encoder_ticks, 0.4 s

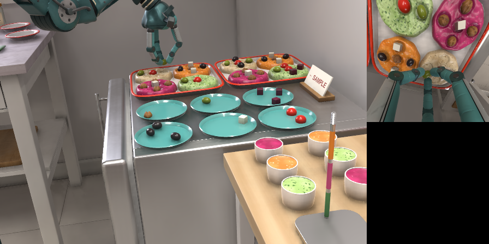R joints -61 34 73 -34 -85 -123, 382 424 910, 0 0 -100, -100 -1 0, 15, tips 0 -17 152, 13 7 152, -14 8 152. Torso joints 727. Base. Camera 601 -752 1235, -14 90 -41, 99 11 -8
1351,2436,2876,1661,1076,648,15,0,-17,152,13,7,152,-14,8,152,727,0,0,2048

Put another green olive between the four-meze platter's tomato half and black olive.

1352,2429,2855,1661,1101,664,0,0,-15,151,10,6,151,-11,7,151,727,0,0,2048
